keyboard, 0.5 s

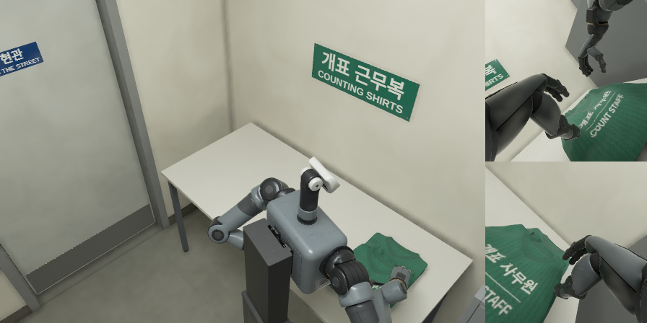R 585 1509 947, 16 95 26, 53 -30 79, 55, tips 17 11 124, 27 82 125, 6 83 124, -16 83 121. L 375 1520 1022, 65 74 17, -72 67 -17, 66, tips 16 -5 124, 27 -87 125, 6 -88 125, -16 -88 121. Base. Camera 1668, -2 65 76, 100 4 0

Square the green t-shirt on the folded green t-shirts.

R> d47 f4 w42 k13 e2 j9 x1 L> x1
